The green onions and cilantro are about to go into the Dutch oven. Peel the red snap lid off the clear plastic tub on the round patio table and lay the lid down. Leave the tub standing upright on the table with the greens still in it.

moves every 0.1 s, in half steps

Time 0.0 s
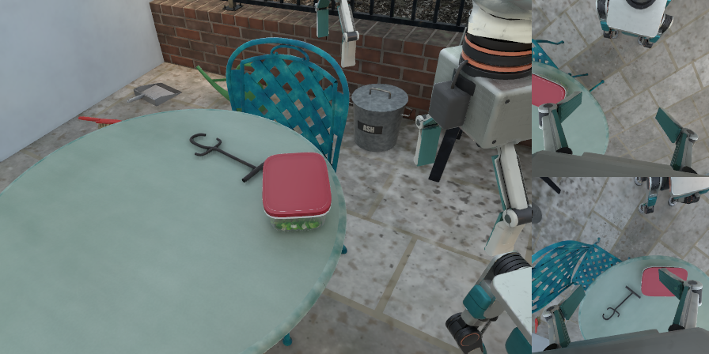C541 R529597460500600500522500402144e596538511 L551594342500600500522500402144e586530265

hold
R500508500 L500508500
R500526500500500498500e494522501 L498526500500500498500e496502499
R500550500e489546502 L498550500e490514498
R498566500501500496500e489560503 L498566500501500496500e484524496
R496568501e490562506 L498568500e481534493
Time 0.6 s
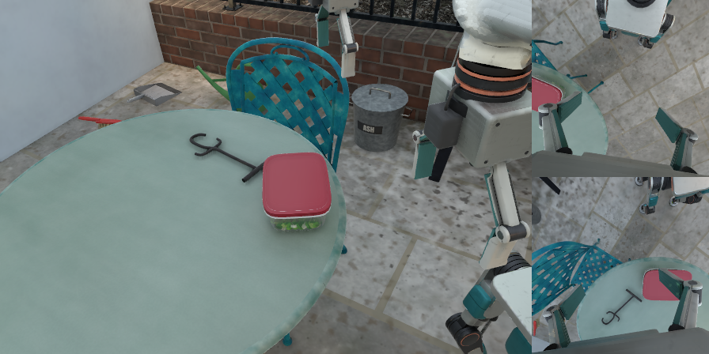C541 R529604460501600500522500402144e594544512 L550601342501600500522500402144e585533265

R500552500e493554504 L500552500e481530493
R502540500e496556507 L502540500e482528491
R502526500500500502500e498558508 L502524500500500502500e483520492
R500510500499500504500e501540506 L500508500499500504500e493502496
Le500492498
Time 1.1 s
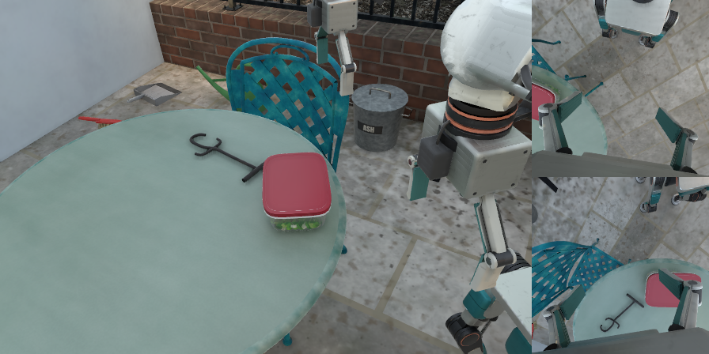C541 R528613461501600500522500402144e594556513 L550610342501600500522500402144e581538263

hold
hold
R498506500
hold
hold
